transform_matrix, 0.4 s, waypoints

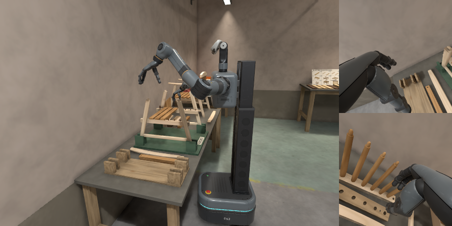R 482 -619 224, 3 -1 -100, 97 -26 4, 44, tips 17 16 123, 26 77 125, 6 77 125, -15 77 121. L 530 294 549, 0 0 -100, -100 0 0, 96, tips 17 13 122, 29 -106 123, 6 -107 125, -18 -107 121. Base. Camera 201 1553 703, 16 -95 -27, -99 -16 -4
right matrix: 0.256 0.966 0.033 0.482 0.967 -0.256 -0.015 -0.619 -0.006 0.036 -0.999 0.224; gripper: 0.044; thumb: 0.017 0.016 0.123; index: 0.026 0.077 0.125; middle: 0.006 0.077 0.125; ring: -0.015 0.077 0.121
left matrix: 0.001 -1.000 -0.002 0.530 -1.000 -0.001 0.000 0.294 0.000 0.002 -1.000 0.549; gripper: 0.096; thumb: 0.017 0.013 0.122; index: 0.029 -0.106 0.123; middle: 0.006 -0.107 0.125; ring: -0.018 -0.107 0.121
base: 0.000 0.000 0.000

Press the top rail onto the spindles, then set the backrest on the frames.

right matrix: 0.195 0.981 0.005 0.454 0.981 -0.195 -0.004 -0.556 -0.003 0.005 -1.000 0.079; gripper: 0.045; middle: 0.006 0.078 0.125; ring: -0.015 0.078 0.121
left matrix: 0.001 -1.000 -0.001 0.530 -1.000 -0.001 0.000 0.294 0.000 0.001 -1.000 0.549
